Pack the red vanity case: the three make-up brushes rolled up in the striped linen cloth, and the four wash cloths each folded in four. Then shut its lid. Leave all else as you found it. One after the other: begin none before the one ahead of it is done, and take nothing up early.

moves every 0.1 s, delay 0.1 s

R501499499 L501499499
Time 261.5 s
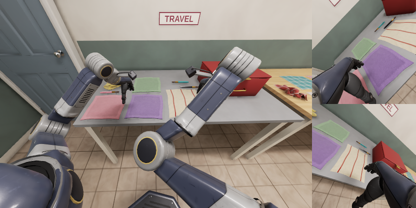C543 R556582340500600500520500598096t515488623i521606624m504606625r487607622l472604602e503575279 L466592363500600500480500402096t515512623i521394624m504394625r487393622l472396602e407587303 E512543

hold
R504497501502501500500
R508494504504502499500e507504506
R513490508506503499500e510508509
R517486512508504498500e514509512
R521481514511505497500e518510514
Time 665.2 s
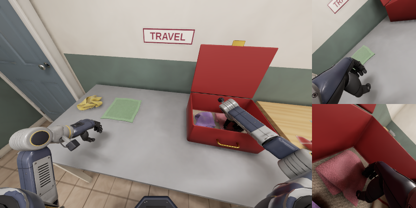C542 R628648351502600500600498506048t515515624i521579626m504578625r488579622l473581610e618592272 L427622321505599513466514407032t515477624i521430625m504429625r487429622l472427610e418633241 E500542

R500501499i500495500l500497500
Rt500505500i500495500m500495500r500495500l500497500
R499501499t500504500i500494500m500495500r500495500l500497500
R499501499t500504500i500494500m500495500r500495500l500497500
R499502499t500504500i500494500m500495500r500495500l500497500
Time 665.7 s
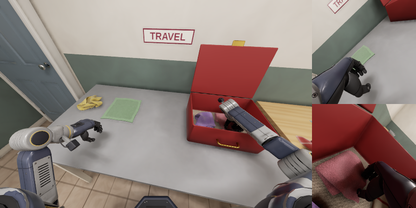C542 R628648351502600500600498506035t515521625i521571626m504571625r488571622l473577609e618593272 L427622321505599513466514407032t515477624i521430625m504429625r487429622l472427610e418633241 E500542

Rt500505500i500494500m500495500r500495500l500496500
Rt500505500i500494500m500495500r500495500
Rt500505500i500494500m500495500r500495500l500496500
R500502499t500506499i500493499m500495500r500495500l500496500
Rt500506499i500493499m500495500r500495500l500496500
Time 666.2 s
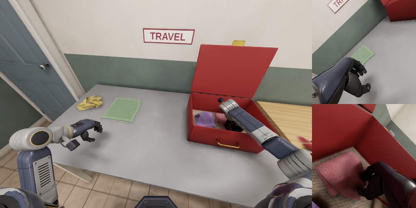C542 R628648351502600500600498506024t515525625i521564626m504564625r488564622l473571610e618593272 L427622321505599513466514407032t515477624i521430625m504429625r487429622l472427610e418633241 E500542

Rt500506500i500493500m500495500r500495500l500495500
R499502499m500495500r500495500l500495500
Rt500506500i500494500m500495500r500495500l500495500
R499503499t500508499i500491499m500494500r500495500l500494500
Rt500509499i500491499m500494499r500495500l500494500
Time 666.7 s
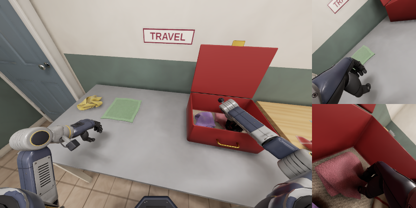C542 R628648351502600500600498506015t515529625i521559627m504558626r488556622l472564610e618593272 L427622321505599513466514407032t515477624i521430625m504429625r487429622l472427610e418633241 E500542

Rt500504499i500496499m500493499r500495500l500494500
R498502499m500493499r500495500l500494500
Rm500493499r500495500l500494500
Rm500495499r500495500l500494500
Rt501515496i500491497m500496497r500497500l500493500
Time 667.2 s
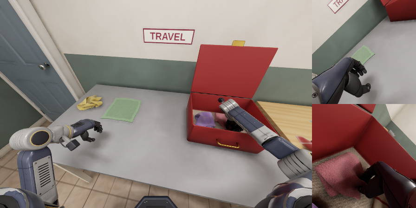C542 R628648351502600500600498506011t515529625i521557626m504554627r488549622l472554610e618593272 L427622321505599513466514407032t515477624i521430625m504429625r487429622l472427610e418633241 E500542

Rt503527491i499485494m500493495
Rt504535485i499481491m501491494
Ri498483492
R499503499i498483493
Ri494485494m500491496
